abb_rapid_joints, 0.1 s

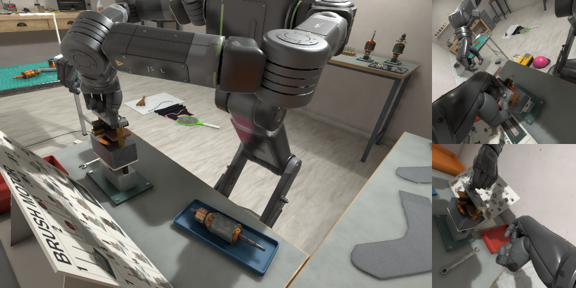R joints 55 79 -65 123 64 -31 18, 440 -246 1015, 26 17 -95, 78 54 31, 10, tips 17 29 106, 17 65 108, 6 43 75, -10 40 66, -21 39 60. L joints 83 18 -83 74 115 -74 -63, 455 -27 1019, -1 0 -100, 43 90 -1, 6, tips 17 -31 106, 18 -62 107, 6 -43 70, -10 -41 62, -21 -40 56. Torso joints 358. Base. Camera 696 489 1303, -64 -56 -52, -69 73 6
T_ROB_R: MoveAbsJ [55.1,78.7,-65.5,123.4,64.0,-31.3,18.1], vmax, fine, tool0;
T_ROB_R: g_MoveTo 10.3;
T_ROB_R: Set_thumb [17.4,28.9,105.9];
T_ROB_R: Set_index [17.5,65.0,107.8];
T_ROB_R: Set_middle [6.3,43.4,74.7];
T_ROB_R: Set_ring [-9.6,40.2,65.9];
T_ROB_R: Set_little [-21.4,39.3,60.0];
T_ROB_L: MoveAbsJ [83.4,17.6,-83.3,74.2,115.3,-74.2,-63.1], vmax, fine, tool0;
T_ROB_L: g_MoveTo 6.4;
T_ROB_L: Set_thumb [17.0,-31.2,105.9];
T_ROB_L: Set_index [17.9,-62.0,107.1];
T_ROB_L: Set_middle [6.4,-43.3,70.1];
T_ROB_L: Set_ring [-9.7,-40.7,61.9];
T_ROB_L: Set_little [-21.3,-40.1,55.7];
Set_torso [358.0];
Set_base [0.0,0.0,0.0];

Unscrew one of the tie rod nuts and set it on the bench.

T_ROB_R: MoveAbsJ [55.2,78.8,-65.4,123.5,64.1,-31.4,18.2], vmax, fine, tool0;
T_ROB_R: g_MoveTo 10.5;
T_ROB_R: Set_thumb [17.4,28.5,106.0];
T_ROB_R: Set_index [17.5,64.6,108.0];
T_ROB_R: Set_middle [6.3,43.9,74.5];
T_ROB_R: Set_ring [-9.7,39.6,66.0];
T_ROB_R: Set_little [-21.1,38.9,59.7];
T_ROB_L: MoveAbsJ [84.8,6.4,-83.9,57.3,119.2,-94.6,-93.2], vmax, fine, tool0;
T_ROB_L: g_MoveTo 6.7;
T_ROB_L: Set_thumb [17.1,-31.1,105.9];
T_ROB_L: Set_index [17.8,-61.8,107.3];
T_ROB_L: Set_middle [6.4,-43.3,70.2];
T_ROB_L: Set_ring [-9.8,-40.3,61.2];
T_ROB_L: Set_little [-21.0,-40.1,55.8];
Set_torso [357.0];
Set_base [-0.2,0.0,0.0];
